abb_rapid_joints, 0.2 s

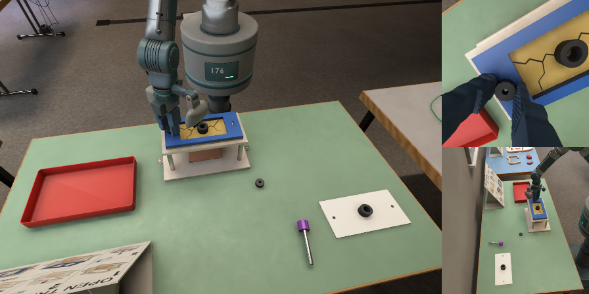R joints 19 42 104 0 33 19, 550 -179 157, 1 0 -100, 62 78 1, 28. Torso joints 251. Base. Camera 1069 -74 695, -64 5 -77, 7 100 1
MoveAbsJ [19.1,41.6,104.1,0.2,33.5,19.1], vmax, fine, tool0;
g_MoveTo 27.9;
Set_torso [250.7];
Set_base [0.0,0.0,0.0];

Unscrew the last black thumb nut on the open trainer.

MoveAbsJ [18.9,41.0,105.4,0.0,33.0,-10.1], vmax, fine, tool0;
g_MoveTo 0.3;
